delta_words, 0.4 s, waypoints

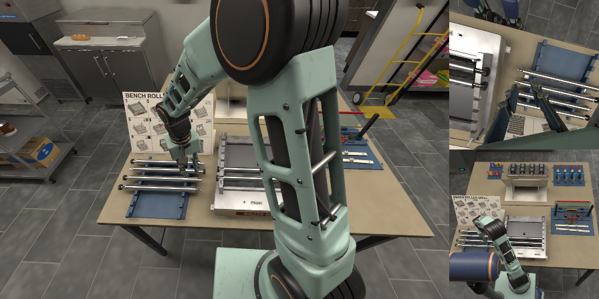R -130 570 379, 1 100 0, -89 1 -45, 31. Base. Head 3 50. Camera 716, 0 76 65, 100 0 0

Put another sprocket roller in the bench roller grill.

R left 80 down 12 near 5 ccw 35
